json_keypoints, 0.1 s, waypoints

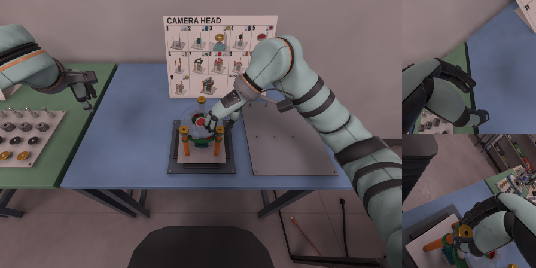R 395 -52 151, 0 1 -100, -28 96 1, 18, tips 14 24 104, 20 53 105, 6 57 106. L 446 284 204, 0 0 -100, -94 -34 0, 39, tips 13 -13 105, 20 -65 105, 5 -65 106. Base. Head 0 48. Camera 129 1 509, 58 0 -82, 0 -100 0
{"right": {"points": [395.4, -53.2, 271.3, 400.4, -70.5, 151.1, 389.7, -33.9, 151.5], "thumb": [13.5, 24.2, 104.0], "index": [19.7, 53.3, 105.1], "middle": [6.1, 56.7, 105.6]}, "left": {"points": [445.5, 283.3, 324.3, 418.1, 273.4, 204.1, 473.9, 293.8, 204.4], "thumb": [12.8, -13.0, 104.5], "index": [19.8, -65.1, 105.4], "middle": [4.9, -65.0, 105.6]}, "base": [0.0, 0.0, 0.000], "head": [-0.001, 0.839]}

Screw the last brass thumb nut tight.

{"right": {"points": [396.5, -53.1, 271.0, 400.1, -63.3, 151.0, 393.9, -41.0, 151.1], "thumb": [15.0, 32.2, 102.1], "index": [18.7, 50.0, 104.2], "middle": [5.4, 48.5, 103.0]}, "left": {"points": [446.3, 283.7, 323.9, 418.8, 273.8, 203.8, 474.7, 294.2, 204.0], "thumb": [13.2, -13.5, 104.4], "index": [19.8, -65.0, 105.4], "middle": [5.9, -65.0, 105.7]}, "head": [-0.009, 0.822]}
